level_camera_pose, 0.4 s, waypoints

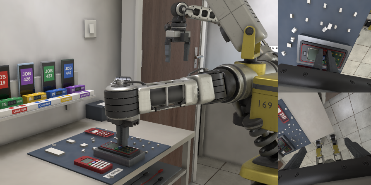R 169 134 1375, 0 100 0, 73 0 68, 110. L -51 408 1071, 0 100 0, 83 0 -55, 11. Base. Camera 466, 0 20 98, 100 -2 0
R542533594500600500573500568110 L487602518500600500583500445011 B500500500

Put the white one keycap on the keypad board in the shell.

R542534594 L480597520500600500567500426021
